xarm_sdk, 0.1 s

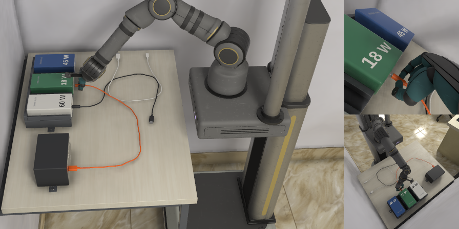R 573 -135 42, 29 0 -96, -1 -100 0, 0, tips 14 29 90, 16 45 91, 6 37 54. Base. Camera 413 1276 1281, -10 -71 -70, -99 9 5
arm.set_servo_cartesian([572.7, -135.3, 41.9, 180.0, -16.8, -0.4])
arm.set_gripper_position(0)
arm.move_thumb(14.5, 29.4, 89.7)
arm.move_index(15.7, 45.2, 91.4)
arm.move_middle(5.7, 37.3, 53.8)
base.move(0.0, 0.0, 0.0)

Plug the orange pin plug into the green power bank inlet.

arm.set_servo_cartesian([579.1, -135.1, 42.9, 180.2, -16.9, -0.7])
arm.set_gripper_position(1)
arm.move_thumb(16.9, 44.1, 81.9)
arm.move_index(18.9, 30.1, 81.9)
arm.move_middle(5.7, 37.8, 53.2)
